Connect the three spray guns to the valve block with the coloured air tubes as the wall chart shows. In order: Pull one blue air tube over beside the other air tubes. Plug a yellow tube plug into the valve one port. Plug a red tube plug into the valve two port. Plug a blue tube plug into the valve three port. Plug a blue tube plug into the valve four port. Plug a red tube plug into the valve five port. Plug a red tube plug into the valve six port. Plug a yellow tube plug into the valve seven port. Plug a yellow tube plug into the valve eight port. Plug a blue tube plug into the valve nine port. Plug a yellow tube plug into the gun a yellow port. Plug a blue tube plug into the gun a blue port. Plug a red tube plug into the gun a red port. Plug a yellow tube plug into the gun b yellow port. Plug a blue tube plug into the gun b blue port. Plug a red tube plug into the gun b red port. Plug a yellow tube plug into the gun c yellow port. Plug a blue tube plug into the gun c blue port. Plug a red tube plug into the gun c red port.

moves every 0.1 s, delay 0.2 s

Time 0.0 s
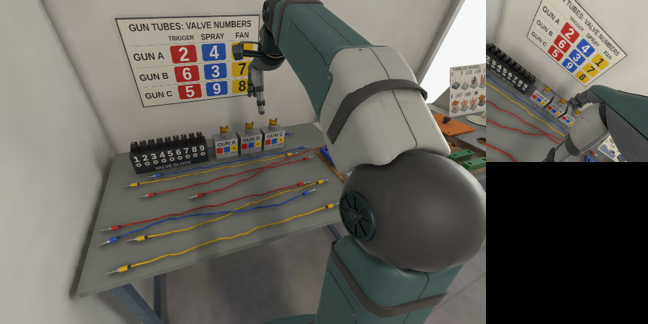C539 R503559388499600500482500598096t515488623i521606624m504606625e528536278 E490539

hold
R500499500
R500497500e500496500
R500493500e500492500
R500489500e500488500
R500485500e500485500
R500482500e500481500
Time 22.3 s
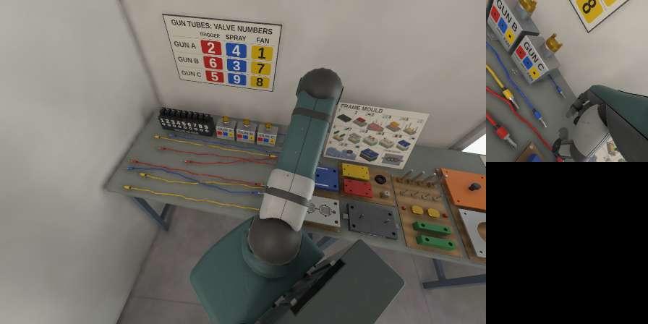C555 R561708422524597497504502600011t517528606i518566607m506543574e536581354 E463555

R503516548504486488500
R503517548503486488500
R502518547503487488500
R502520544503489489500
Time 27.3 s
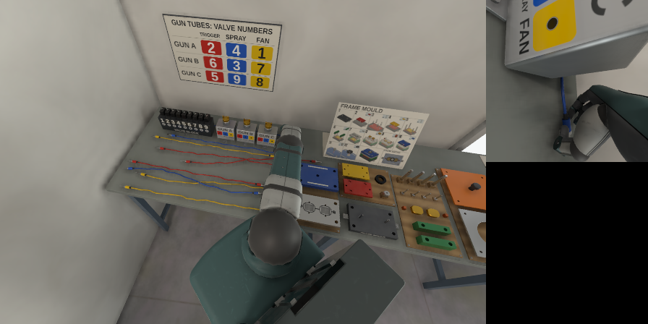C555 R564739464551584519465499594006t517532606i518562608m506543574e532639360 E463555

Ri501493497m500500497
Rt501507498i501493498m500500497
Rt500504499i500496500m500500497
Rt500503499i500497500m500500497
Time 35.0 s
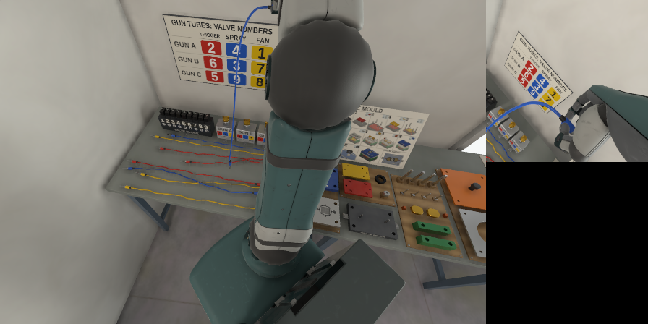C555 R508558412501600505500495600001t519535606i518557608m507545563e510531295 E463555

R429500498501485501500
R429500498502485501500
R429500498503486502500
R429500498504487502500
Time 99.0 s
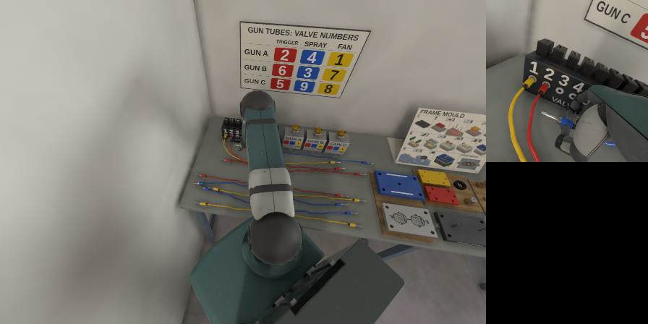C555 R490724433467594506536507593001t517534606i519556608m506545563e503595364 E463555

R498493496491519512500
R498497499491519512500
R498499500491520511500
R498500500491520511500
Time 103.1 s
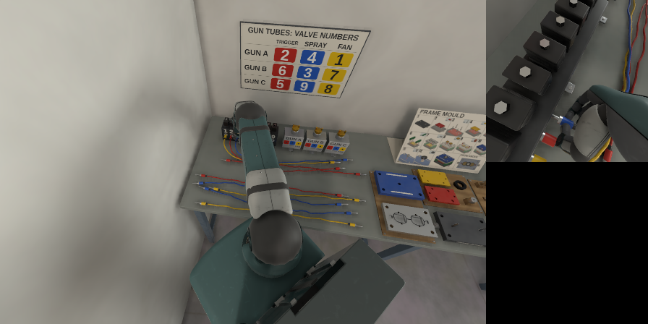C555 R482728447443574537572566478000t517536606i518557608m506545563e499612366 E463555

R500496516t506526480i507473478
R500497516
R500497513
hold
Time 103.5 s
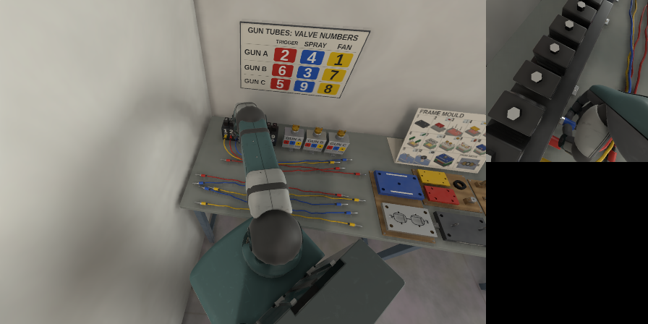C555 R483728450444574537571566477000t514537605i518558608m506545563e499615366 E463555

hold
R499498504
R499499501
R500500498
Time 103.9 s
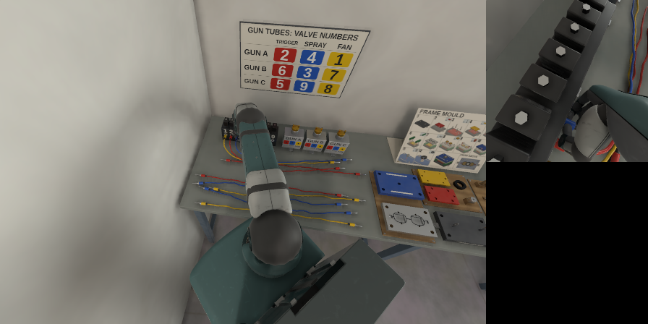C555 R483728450444573538571566478000t514537605i518557608m506545563e499615366 E463555

R500501496
R500501496
R501501497
hold
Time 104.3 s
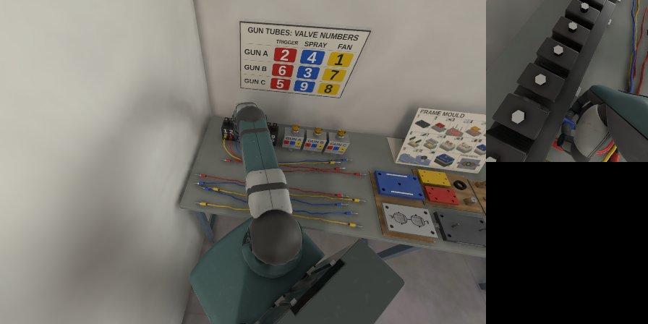C555 R483728449443573538571567479000t516536606i518557608m506545563e499614365 E463555

hold
R500500498t502515491i503485491
R500500499t500501500i500499500
R500500500t500498500i500502500
R501499499t500496500i499503499
R505493494501500500500t501492500i499509499m500499503
R509484487502499500500t502491500i499509499m500500506
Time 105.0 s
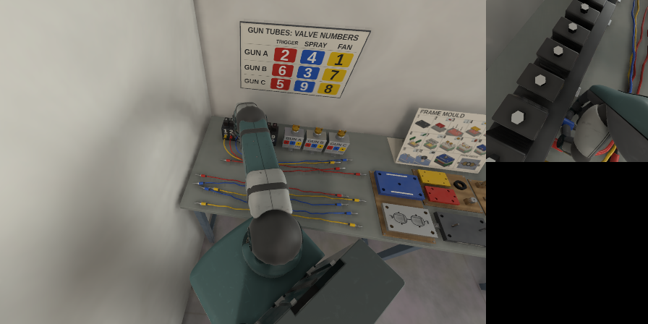C555 R483728450443573538572566478003t515534606i518559609m506545563e499614366 E463555

R507475475505491499500t501496500i499505499m500500506
R502472465508483497500t501500500m500500506
R493480458511478496500i500499500m500499505
R486492454512475495500m500499504
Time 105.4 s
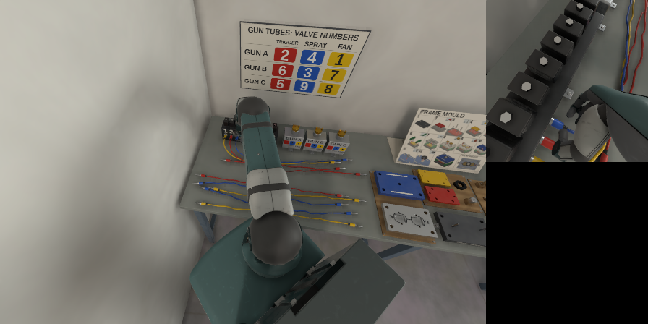C555 R485721442441572537574566488015t517526606i517567607m506544569e500596363 E463555

R481500453511474494500t500501500
R479502454512473493500
R479503454512474493500m500500501
R479502454512474492500
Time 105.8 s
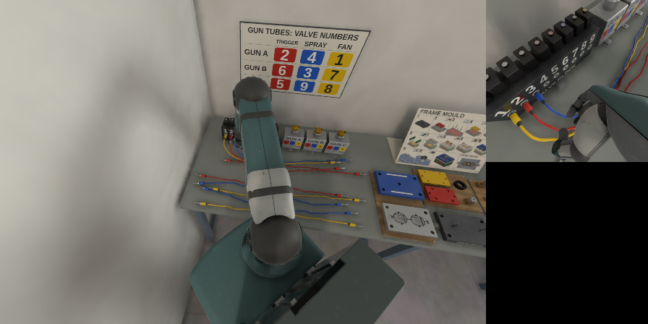C555 R480717423435571527576559526012t517527606i517567608m506543573e497584359 E463555

R479502455513474492500
R479502457513475492500
R479502457513475491500
R479502457513475491500
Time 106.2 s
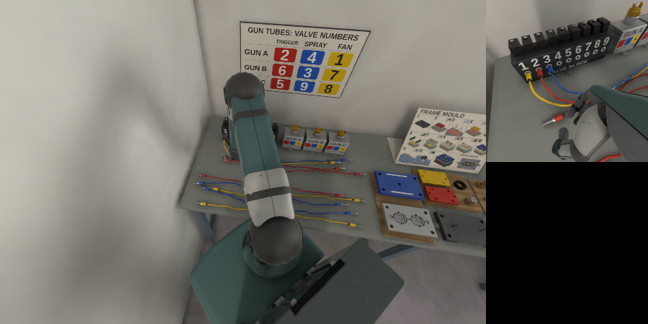C555 R472718404436575516565542563012t517528606i517567608m506543574e491582357 E463555

R479503457514476491500
R478505457514476491500
R479511458513477492500
R480517460512479493500
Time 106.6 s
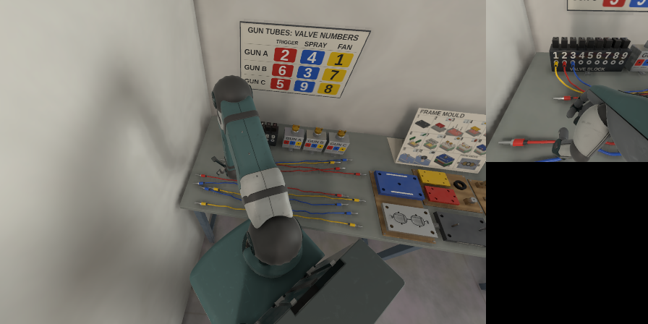C555 R464719386442581509542520589012t517528606i517567608m506543574e483586356 E463555

R484518468509484495500
R488514478506489497500
R493508488503494499500
hold
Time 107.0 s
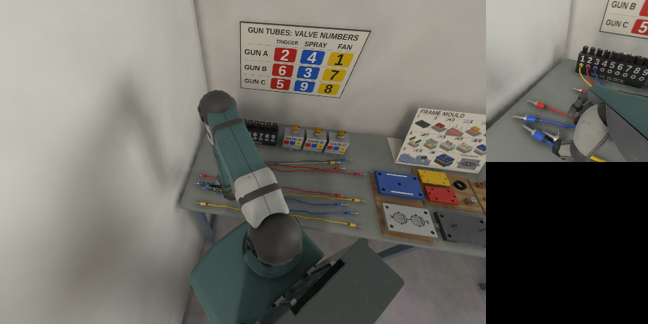C555 R458726371449585507518502598012t517528606i517567608m506543574e474597356 E463555

hold
R500500500500500500500
hold
R499500500
R494504502500499500500
R488508505500498500500
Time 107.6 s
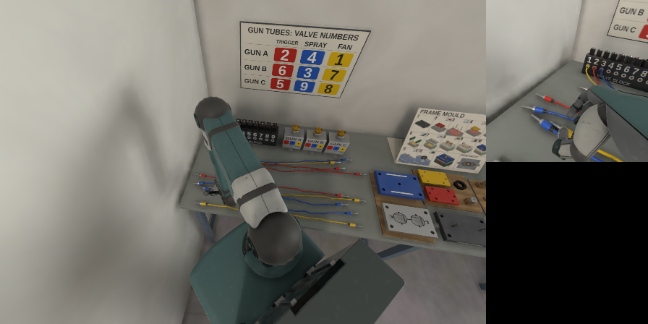C555 R457727369449586507514500599012t517528606i517567608m506543574e473598356 E463555

R482512507500497500500
R480514507500496500500
R482516506500496500500
R486518504
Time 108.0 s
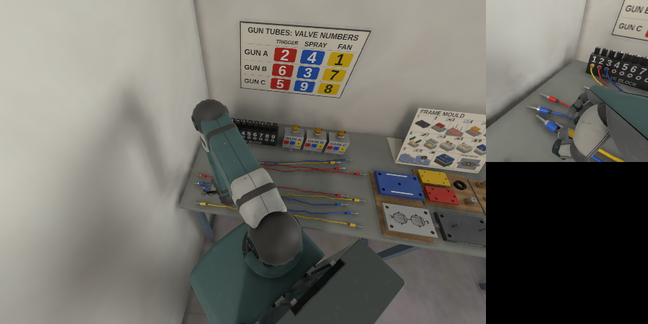C555 R451731371448586505511500599012t517528606i517567608m506543574e469602355 E463555

R492518503
R498515501500499500500
R500508500
hold
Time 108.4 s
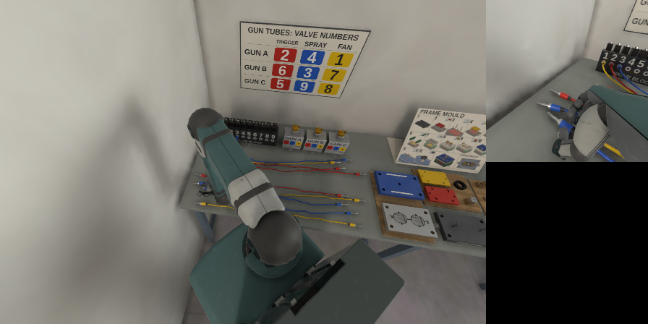C555 R446738373448585504508500600012t517528606i517567608m506543574e467608354 E463555

Ri500499500
Rt500504500i500495500
hold
R500501499t501504500i501495500
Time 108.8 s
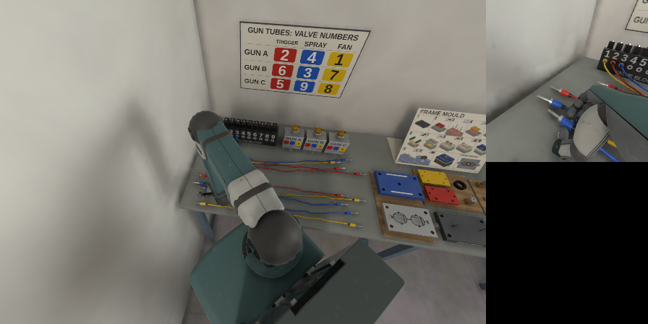C555 R446739373449586504507500600011t517528606i517566608m506543574e467609355 E463555

Ri501495500
Rt500502500i500495500
Rt500502500i500495500
Rt500498499i500499499
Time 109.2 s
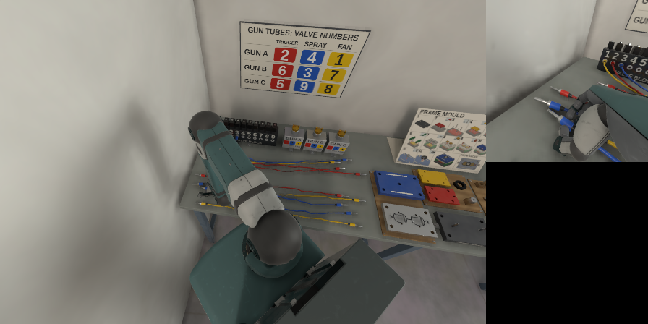C555 R446739373448586504507499600005t518532607i518561608m506543574e467609355 E463555

Rt500502498i501496498m500500499
R500502499t500506497i501492496m500500497
Rt501509497i502491496
Rm500500497
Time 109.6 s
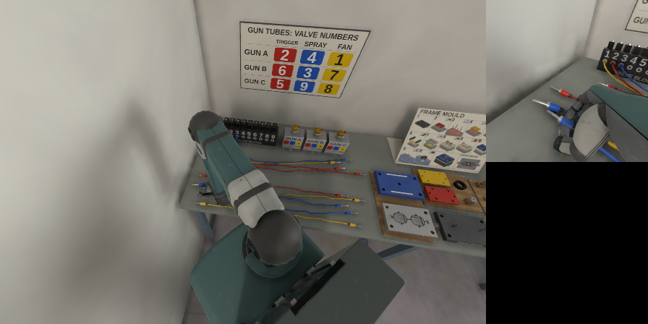C555 R446739373448586504507499600003t518533606i518559607m506543573e467609355 E463555

Rt501507497m500500497
Ri501492496m500500497
Rt501507497m500500497
Rm500500497
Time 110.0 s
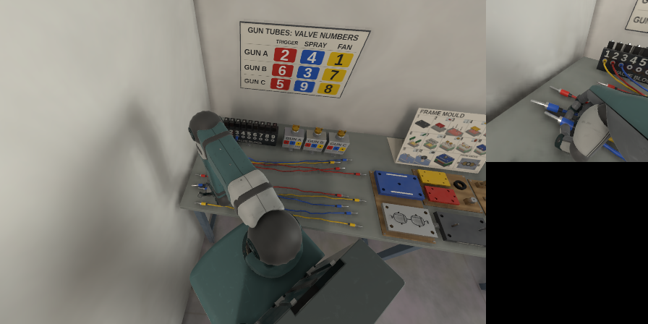C555 R446739373449586504507500600001t517535605i519558607m506543569e467609355 E463555

hold
Ri501491496m500500497
hold
hold
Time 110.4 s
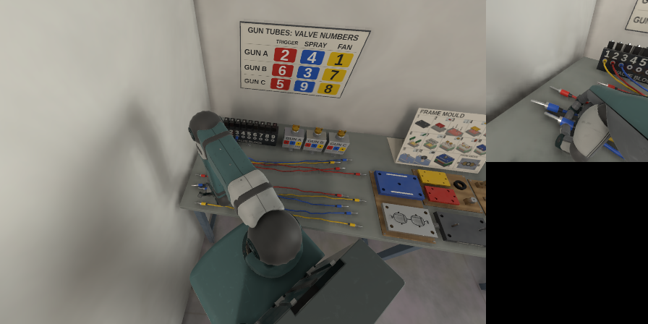C555 R446739373449586504507499600001t517535605i519558608m506543566e467609355 E463555

Rt501508497m500501498
R500498499t502511495i502488494
R500489499499501500500t502513494i502486492m500502499
R500477500498502502500t502514493m500501500
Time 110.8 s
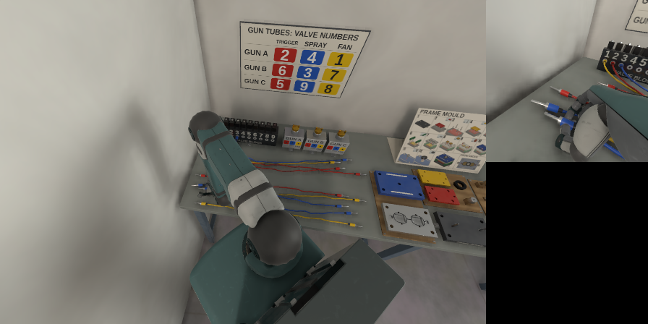C555 R446739373449586504507500600001t517535606i519558608m506544563e467609355 E463555

R500465500495505503500t502511495i500488493
R503461503492509505500t501507497i499492496m500500499
R509466511490514507500
R516477518489518508500
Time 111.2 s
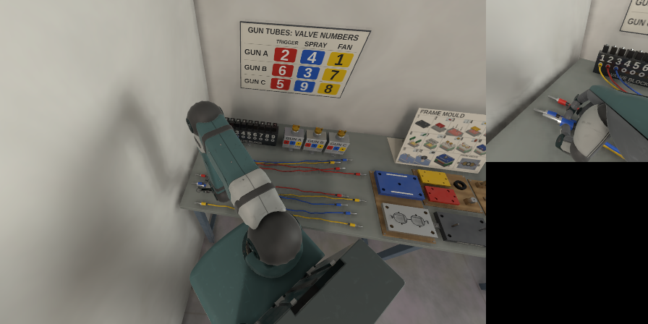C555 R447726374445584502514506599001t517535606i519558608m506545563e469595353 E463555

R521489524489520507500t502506497
R524497527490521507500m500500501
R525500529490521507500
R526500529491521507500
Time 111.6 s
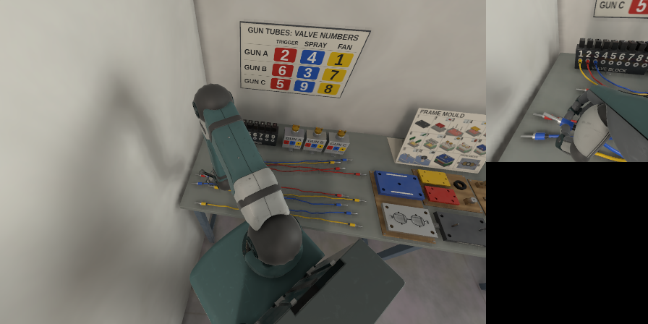C555 R454720383437578507539524589002t517534606i519557609m506545562e477586354 E463555

R527499529491521507500t501508496i501492495
R527499530491522507500
R527500530491522507500t501508497
R527500529492522507500t501509496i502490494
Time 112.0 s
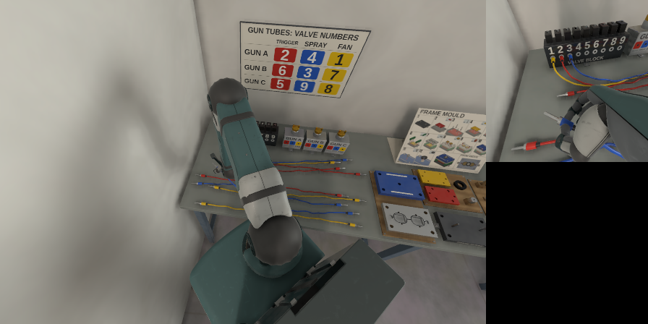C555 R464719395433572517560540569002t517534606i518557608m506545563e486584357 E463555

R528499530492522507500t501511495i502489493
R528499530492522507500t502512494i503488492
R528500530492522507500t502514493i503486491
R528500530492522507500
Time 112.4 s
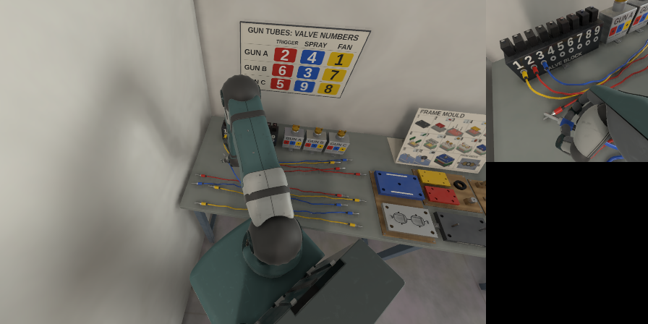C555 R475719408432567530573555542001t516535606i518557608m506545563e493584359 E463555

R529499531492522507500
R528500532493522506500
R527502534493522506500
R521508534493520506500
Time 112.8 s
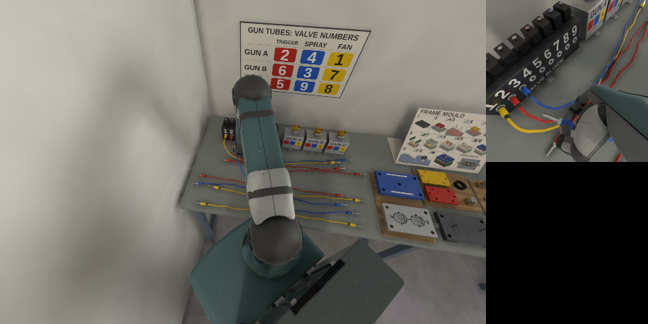C555 R486719421437565543575565511001t516535606i519557608m506545563e500586360 E463555

R511517532494515505500
R501522527496509503500
R496520519498505502500
R496513512
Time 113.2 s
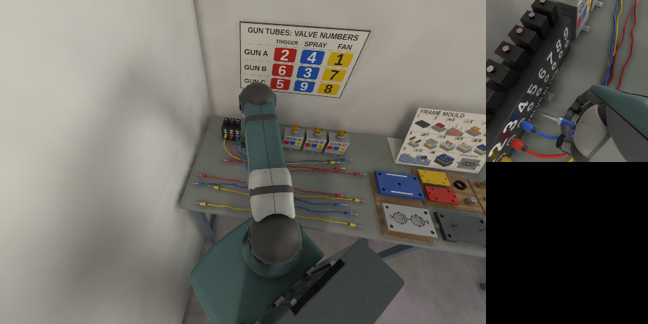C555 R491725435443565551570570489001t516535606i519557608m506545563e502596364 E463555

R498506505i502487492
R500502501500500500500t502509496i501490495m500500499
Rt502506497i501493496
hold
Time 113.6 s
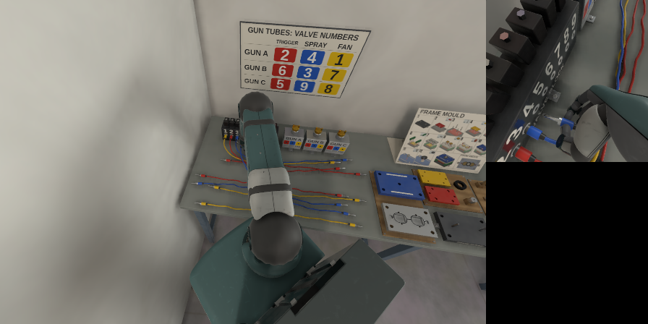C555 R490729438444565552569571487001t516535606i519557608m506545563e502601365 E463555

hold
R501498504502502501500m500500501
R502497509503504502500
R502497512
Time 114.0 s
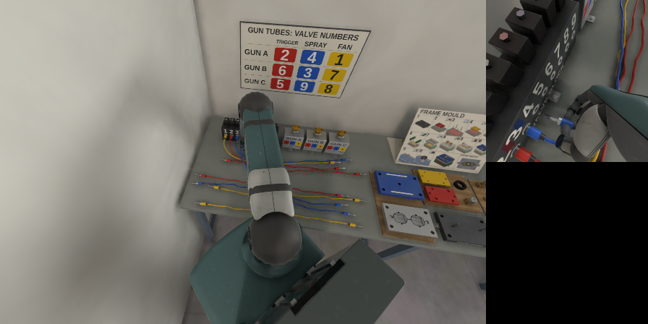C555 R490729438444564553569571487002t516534606i520557609m506545562e502601365 E463555

R502499512501502501500
hold
R501500503t501507497i500492496
Ri500493496
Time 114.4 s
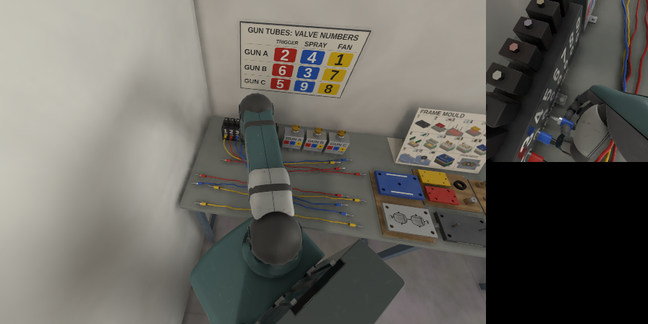C555 R491728443445562556567573486002t517534606i520557609m506545563e502602365 E463555

hold
Rt502508496i502491495
Rt503512494i503488493
Rt503514493i503486492
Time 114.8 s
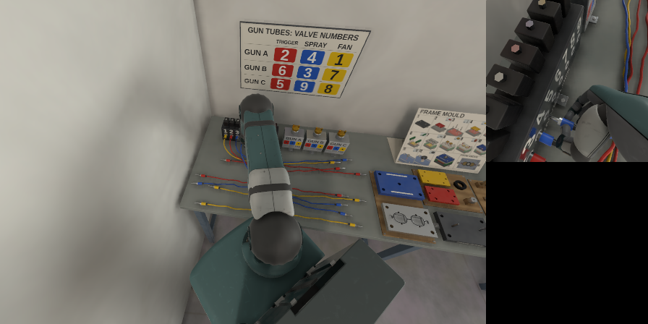C555 R491728443445562556567573486002t516534606i518557608m506545563e502603365 E463555

R500499503i500486491
R500498506t502517491i498483488
R500500505t503516491
R501500506t503513493i503485491m500500499
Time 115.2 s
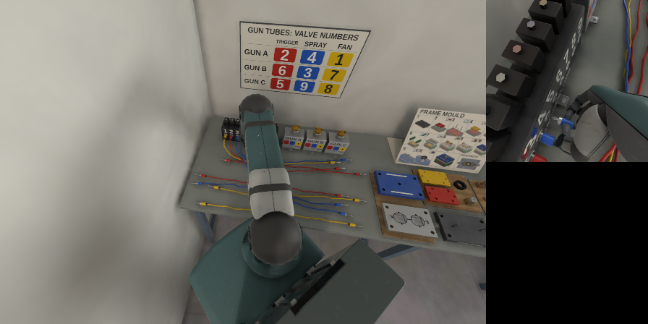C555 R491728444445562556567572486001t516535606i519558609m506545563e503603365 E463555

R500498510t504515492i503484490
R500497513t504518490i504482488
R500498513t505520488i505479485
R500496514t505523485i505477482m500500501
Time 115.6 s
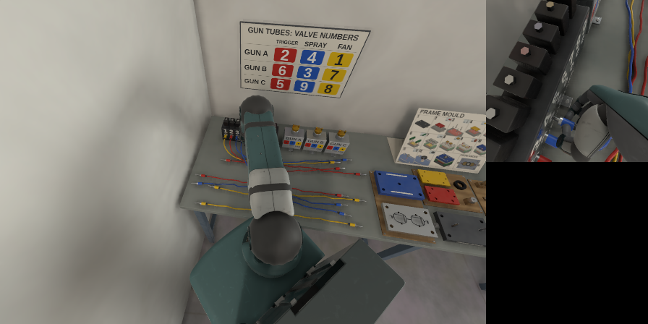C555 R491728446445562556567572485001t516535606i518558609m506545562e503605366 E463555

R500496515501499500500t506525483i506475480
R500496517t507527481i507473478
hold
R499497508i507473477
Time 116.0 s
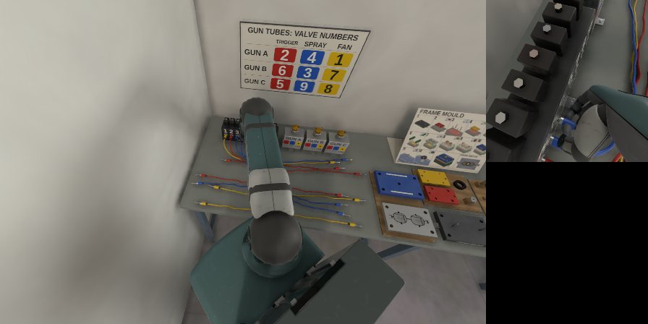C555 R491727449445563556568572485000t515536605i518558609m506545563e503607366 E463555

hold
hold
R499499505
R500500502
R500501499
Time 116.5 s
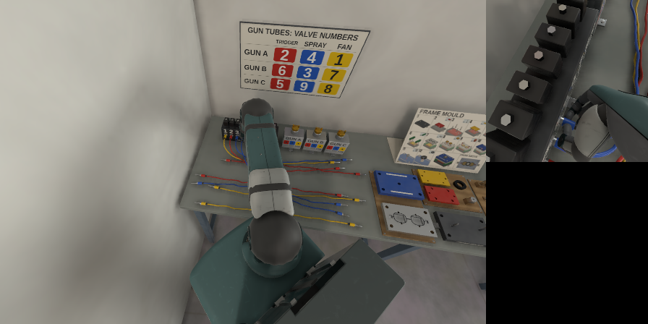C555 R491727450445562556568572485000t515537606i518559609m506545563e503607366 E463555

R500502497
R500502497500500500500
Rt505524483i506475480
Rt506526480i507473477
